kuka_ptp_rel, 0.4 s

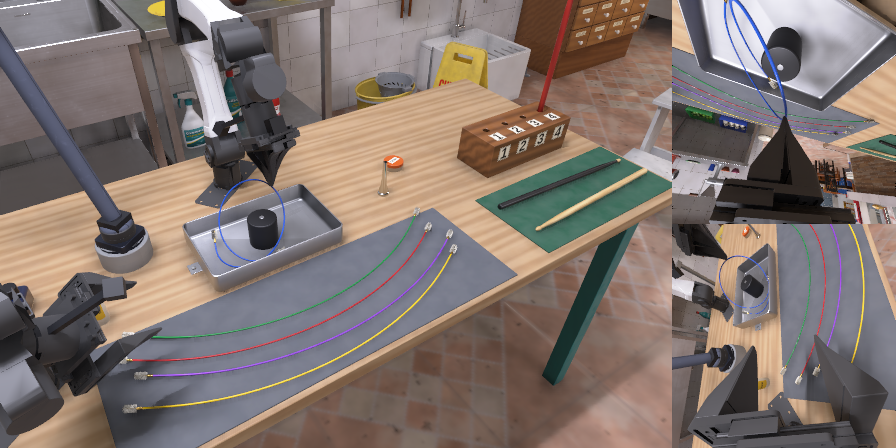R joints -27 -25 138 86 39 97, 234 -210 158, 16 78 -60, 77 -48 -42, 75. L joints 38 -20 116 58 93 10, 258 147 149, 39 -24 -89, 46 89 -3, 0. Camera 651 -559 695, -27 73 -63, 94 35 0

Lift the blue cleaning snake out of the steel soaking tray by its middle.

L: PTP_REL {A1 18.43, A2 -1.27, A3 -14.69, A4 7.38, A5 10.88, A6 13.55}
